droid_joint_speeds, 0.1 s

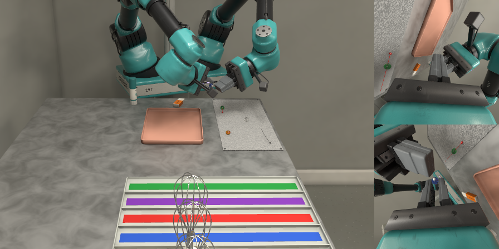R joints -2 52 69 35 89 -25, 651 -122 104, -43 77 -47, 11 -47 -88, 13. L joints -15 54 76 57 50 -14, 694 -89 102, 6 -89 -45, 14 -44 89, 0. Camera 1882 -696 559, -84 35 -41, 38 93 1

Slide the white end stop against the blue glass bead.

[-0.13, -0.05, 0.08, -0.19, -0.28, 0.66, 1.00, 0.27, -0.21, 0.11, -0.14, 0.23, -0.05, 0.70]
